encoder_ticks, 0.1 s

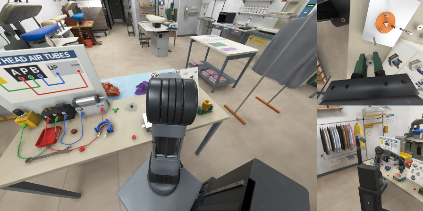R joints 52 1 124 0 54 42, 270 -271 162, 1 -2 -100, 100 -6 1, 19. Torso joints 495. Base. Head -48 45. Camera -6 106 665, 47 -52 -71, -74 -67 0
2641,2060,3454,2044,2667,2521,19,495,0,0,2048,1501,2563

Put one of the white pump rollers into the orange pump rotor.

2537,2048,3469,2050,2667,2599,9,495,0,0,2048,1503,2563
